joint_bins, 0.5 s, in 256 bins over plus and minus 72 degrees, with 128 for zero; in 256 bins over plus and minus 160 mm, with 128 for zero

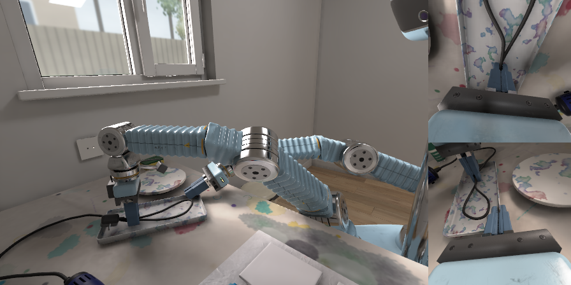R joints -81 78 5 36 33 31 133, 83 612 22, -26 85 -45, 95 30 0, 6. L joints -34 -28 -99 59 -35 91 26, -29 747 16, -1 4 -100, -96 -28 0, 6. Torso joints 255. Camera -481 493 348, 96 5 -28, 3 -100 -7

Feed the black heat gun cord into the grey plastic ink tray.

128 128 128 129 128 128 128 18 138 135 136 123 132 131 121 13 128
